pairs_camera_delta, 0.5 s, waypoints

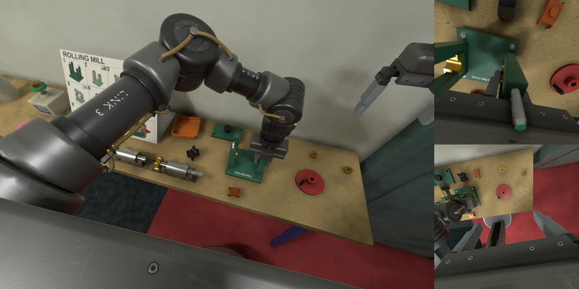R 349 -63 364, 0 59 81, 98 17 -12, 110. L 159 60 650, 0 59 81, 96 23 -17, 28. Base. Head 12 54. Camera 1486, 0 -58 -81

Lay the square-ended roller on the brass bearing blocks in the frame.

R: position x=+0 y=+0 z=+0 | L: position x=-1 y=-9 z=-14 rotation rx=+0.0 ry=+0.0 rz=+0.0 grip=+8 | base forward=+0 left=+0 turn_left=+0.0
